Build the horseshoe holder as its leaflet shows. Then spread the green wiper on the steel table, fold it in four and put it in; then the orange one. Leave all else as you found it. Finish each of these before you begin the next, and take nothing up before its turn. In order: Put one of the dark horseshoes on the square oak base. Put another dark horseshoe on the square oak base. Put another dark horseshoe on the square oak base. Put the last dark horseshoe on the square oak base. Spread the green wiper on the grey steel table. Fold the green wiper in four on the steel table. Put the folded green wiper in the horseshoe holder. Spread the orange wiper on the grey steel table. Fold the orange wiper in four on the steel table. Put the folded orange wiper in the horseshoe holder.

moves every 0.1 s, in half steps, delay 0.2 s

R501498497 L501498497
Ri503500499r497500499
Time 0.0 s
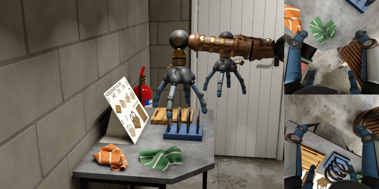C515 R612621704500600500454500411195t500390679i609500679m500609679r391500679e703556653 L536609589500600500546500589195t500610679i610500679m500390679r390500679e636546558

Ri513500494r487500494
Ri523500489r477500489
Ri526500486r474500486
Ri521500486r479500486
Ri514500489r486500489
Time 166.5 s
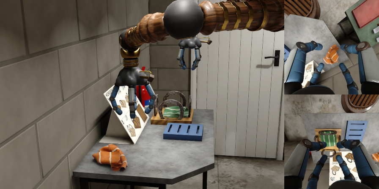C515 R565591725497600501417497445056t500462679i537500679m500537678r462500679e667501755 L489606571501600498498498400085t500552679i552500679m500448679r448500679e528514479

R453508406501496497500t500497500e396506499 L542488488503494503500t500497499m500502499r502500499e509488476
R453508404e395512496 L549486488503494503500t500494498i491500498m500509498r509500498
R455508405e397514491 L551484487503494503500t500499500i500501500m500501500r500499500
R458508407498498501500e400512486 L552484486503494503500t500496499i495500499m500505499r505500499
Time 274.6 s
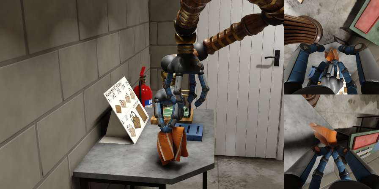C515 R522631583491591459418470452004t500488679i512503680m500511680r488497679e576567705 L538592550501600497452498412069t500545679i545500679m500456679r455500678e548485456

hold
hold
hold
hold
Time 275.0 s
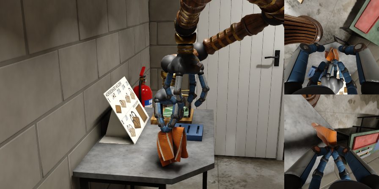C515 R522631583491591459418470452004t500488679i512503680m500511680r488497679e576567705 L538592550501600497452498412069t500545679i545500679m500456679r455500678e548485456

hold
R504512505e503500501
R506526511e508508504
R507536527e522516514
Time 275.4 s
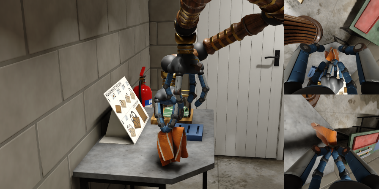C515 R522631583491591459418470452004t500488679i512503680m500511680r488497679e576567705 L538592550501600497452498412069t500545679i545500679m500456679r455500678e548485456

R511542545e534518526
R515542556e541514534
R517542562e544512536
R515544563e545512533
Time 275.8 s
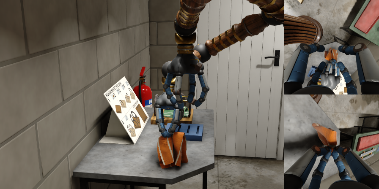C515 R524640590491591459418470452004t500488679i512503680m500511680r488497679e581570708 L538592550501600497452498412069t500545679i545500679m500456679r455500678e548485456

R514546561e544512531
R516546558e541510528
R516546558e539508527
R513544557
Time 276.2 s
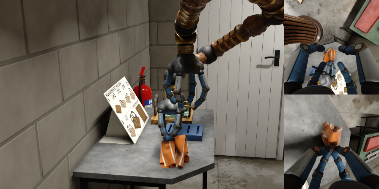C515 R527650603491590459418469452004t500488679i512503680m500511680r488497679e592572716 L538592550500600497452498412069t500545679i545500679m500456679r455500678e548484456

R512544555
R514540552
R512534549
R512528547
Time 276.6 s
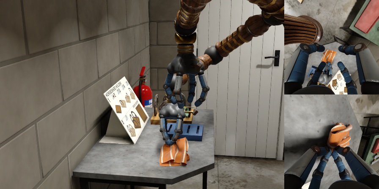C515 R529660616491591459418470452004t500488679i512503680m500511680r488497679e601575722 L538591550501600497452498412069t500545679i545500679m500456679r455500678e548485456

R510522543
R510518535e515494512
R508512525
R505506513
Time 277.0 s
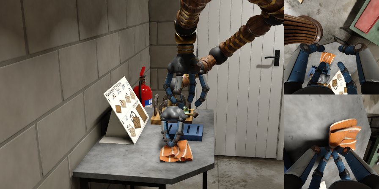C515 R531666626491591459418470452004t500488679i512503680m500511680r488497679e609575726 L538591551501600497452498412069t500545679i545500679m500456679r455500678e548485456

hold
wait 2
Rt500509494i484497490m500483489r514504491
Rt500492499i503497496m500503496r495504497
R503500501t500479501i522497500m500524501r474504500
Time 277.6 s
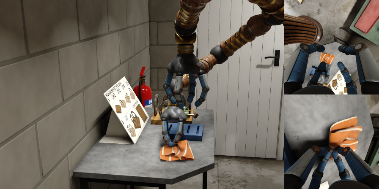C515 R532668628491591459418470452004t500488679i512503680m500511680r488496679e610575727 L538592551501600497452498412069t500545679i545500679m500456679r455500678e548485456

Rt500469502i537498503m500528501r468503501
Rt500475501i530499502m500530501r471501502
Rt500481500i516500499m500517499r485500500
Rt500485500i504500498r492500500
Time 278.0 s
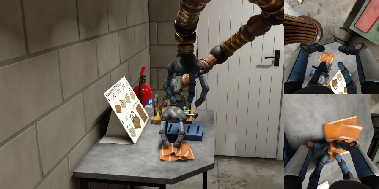C515 R532668628491591459418470452045t500468678i536500681m500532680r465500678e610575727 L538591551501600497452498412069t500545679i545500679m500456679r455500678e548485456

Rt500487501r494500501
Rt500489502
Rt500496502i496500499m500496499r500500501
Rt500503501i490500497m500489497r508500498
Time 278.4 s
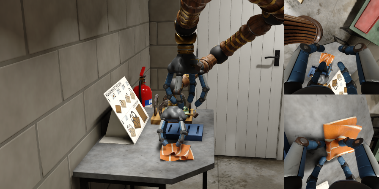C515 R532667628491591459418470452069t500456676i545500679m500545679r457500678e610574727 L538592550500600497452498412069t500545679i545500679m500456679r455500678e548485456

Rt500508499i484500494m500484494r514500495
R501502502t500508499i485500495m500485495r515499495
R501498502498500501500t500495503i509500503m500509503r492499503
R504494505500500500500r487500505
R505492509506500500500m500514504
